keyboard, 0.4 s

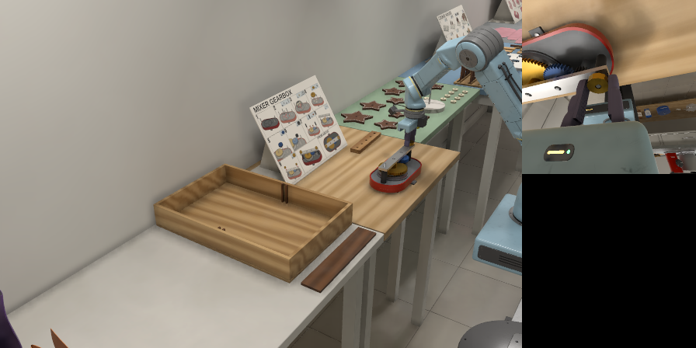R 498 749 1687, 0 100 0, 65 0 76, 29. Base. Camera 1702, -2 46 89, 100 4 0

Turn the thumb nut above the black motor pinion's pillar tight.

> d4 r1 s6 e28 x9
